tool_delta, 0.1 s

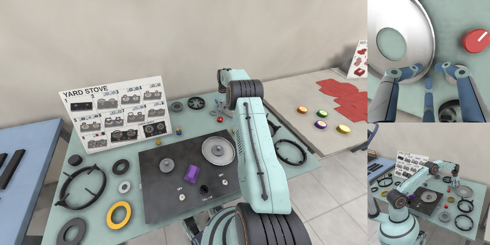R 265 657 699, 14 99 1, -98 14 -11, 30, tips 0 -23 147, 20 12 146, -20 12 146. Base. Head -28 49. Camera 684, 0 76 65, 100 0 0

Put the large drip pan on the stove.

R500501506500500500499t500500500i500500500m500500500 B500500500
